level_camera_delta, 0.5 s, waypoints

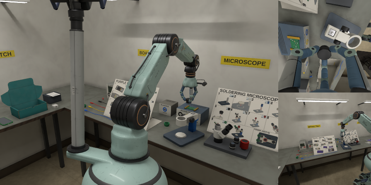R 312 470 1288, 1 100 0, -87 1 -49, 33, tips 0 -24 146, 20 12 146, -23 13 146. Base. Camera 686, 0 31 95, 100 1 0

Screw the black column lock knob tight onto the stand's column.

R500500500500500500485t499520491i478487488m527483484 B470452518
